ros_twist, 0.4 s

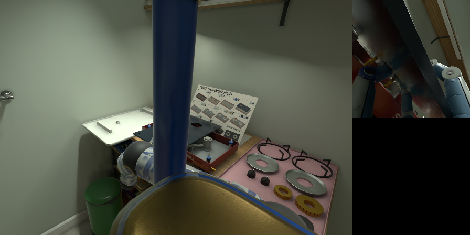R 292 538 115, 85 2 53, -25 -86 44, 25, tips 0 -24 149, 18 11 147, -16 -3 144. Base. Camera -224 -12 527, 67 63 -38, 70 -72 4

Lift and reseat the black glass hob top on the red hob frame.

twist: {linear: {x: -0.001, y: 0.000, z: 0.000}, angular: {x: 0.01, y: 0.00, z: 0.00}}
gripper: {position: 0.000}
thumb: {thumb_x: 0.000, thumb_y: 0.024, thumb_z: -0.012}
index: {index_x: -0.023, index_y: -0.018, index_z: -0.016}
middle: {middle_x: 0.024, middle_y: -0.011, middle_z: -0.014}
cmd_vel: {linear: {x: 0.000, y: 0.000}, angular: {z: 0.000}}
